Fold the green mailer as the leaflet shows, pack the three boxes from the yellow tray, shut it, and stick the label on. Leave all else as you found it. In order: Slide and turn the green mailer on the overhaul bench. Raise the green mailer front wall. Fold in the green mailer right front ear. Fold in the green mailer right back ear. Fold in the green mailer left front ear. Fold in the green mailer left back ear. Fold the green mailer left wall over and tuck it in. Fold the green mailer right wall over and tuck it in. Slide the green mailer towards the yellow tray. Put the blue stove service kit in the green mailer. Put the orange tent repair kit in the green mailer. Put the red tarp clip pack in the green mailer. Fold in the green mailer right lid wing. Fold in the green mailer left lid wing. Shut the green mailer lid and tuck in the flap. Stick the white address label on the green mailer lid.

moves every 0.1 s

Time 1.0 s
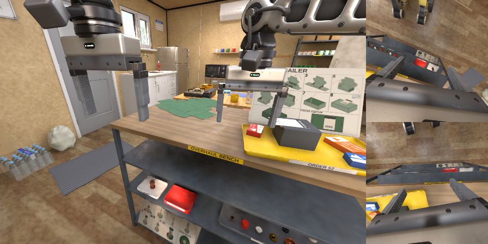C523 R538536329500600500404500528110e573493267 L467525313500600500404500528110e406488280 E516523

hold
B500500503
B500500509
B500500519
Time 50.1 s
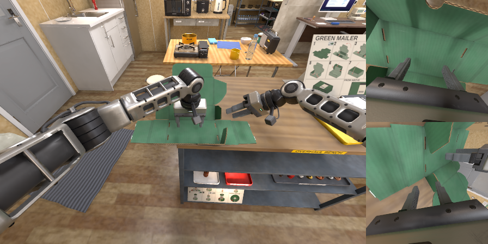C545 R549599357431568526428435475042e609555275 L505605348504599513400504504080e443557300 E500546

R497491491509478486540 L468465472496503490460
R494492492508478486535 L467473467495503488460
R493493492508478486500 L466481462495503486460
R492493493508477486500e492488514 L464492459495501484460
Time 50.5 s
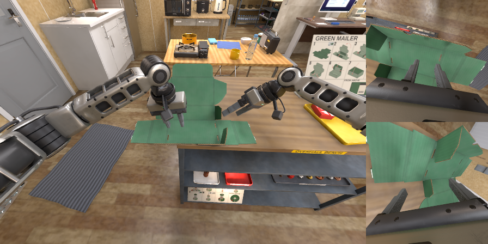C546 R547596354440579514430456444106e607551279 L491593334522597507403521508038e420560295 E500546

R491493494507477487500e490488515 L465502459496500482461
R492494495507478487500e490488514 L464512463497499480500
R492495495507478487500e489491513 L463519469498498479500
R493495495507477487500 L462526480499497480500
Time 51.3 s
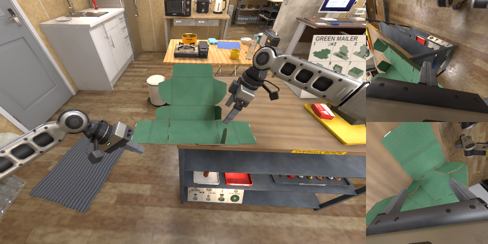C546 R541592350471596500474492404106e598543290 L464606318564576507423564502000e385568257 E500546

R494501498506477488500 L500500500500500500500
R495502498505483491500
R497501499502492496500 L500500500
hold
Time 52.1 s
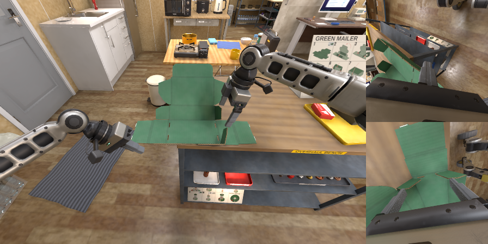C546 R539593349483599500498500400110e594542293 L464606318564576507423564502000e385568257 E500546

R499513497
R499511498500501500494
R496511498
R492513497498500500467e496502502
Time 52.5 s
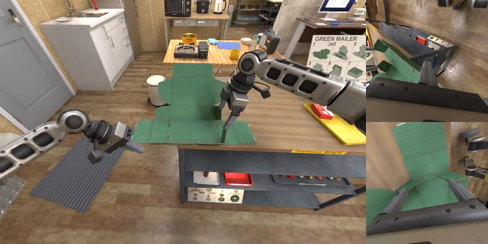C545 R539596349483598502497502400104e595544292 L464606318564576507423564502000e385568257 E500546

R489516495
R489518496498499500469
R488522495
R490520497498500500473
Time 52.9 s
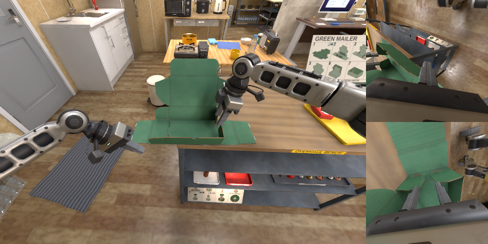C545 R534598348482598502498502400042e593544294 L464606318564576507423564502000e385568258 E500546

R494520497
R497512498
hold
hold
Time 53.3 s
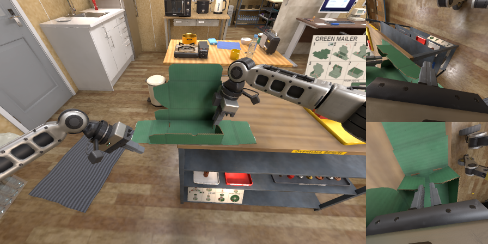C545 R532601347482598501498501400015e591545294 L465606318564576507423564502000e385568257 E500546

hold
L511500512
L520500523500499500500
L517502530
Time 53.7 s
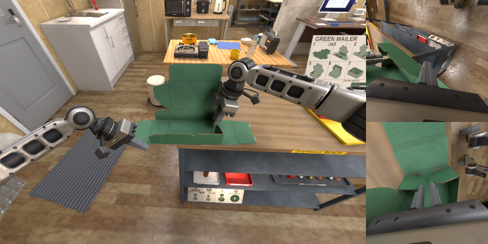C545 R532601347481598501498501400015e591545294 L469606322564576507424564501000e389570262 E500546

R502510498 L508505531
L507503530
L511500527
L516499525
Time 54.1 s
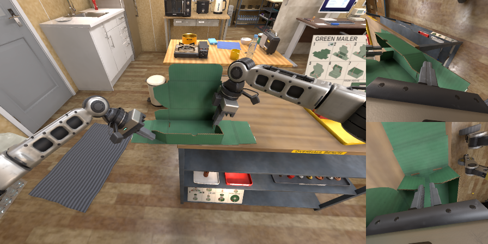C545 R532601347482598501498501400015e591545294 L473607334564576507423564501000e397573271 E500546

L520499522
L523500517
L525500511
L525500504
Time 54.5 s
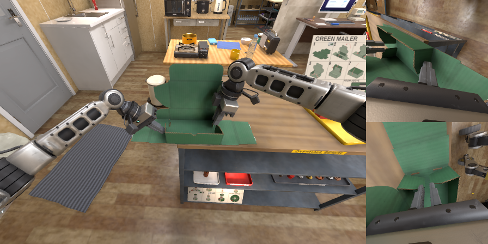C545 R532601347481598501498501400015e591545294 L482607341564576507423564501000e406574279 E500546

L524500498
L523500492e506501503
L520501489
L513501490
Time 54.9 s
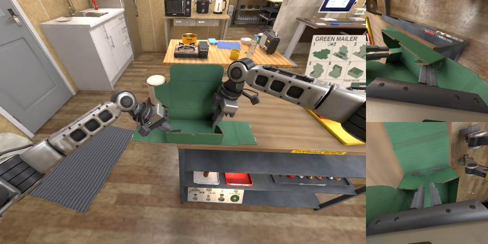C545 R532601347481598501498501400015e591546294 L491607339564576508423564501000e409574280 E500546

L507501494
L495500504
L485500513
L475500514
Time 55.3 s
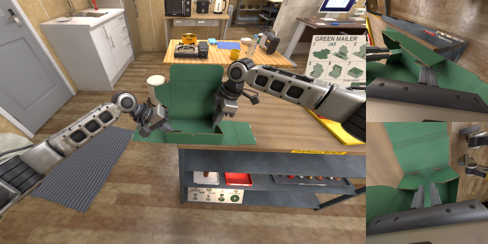C545 R532601347481598501498501400015e591546294 L490607339564576508423564501000e409574280 E500546

L472500508
L471501499
L471501496
L469500511502499501500
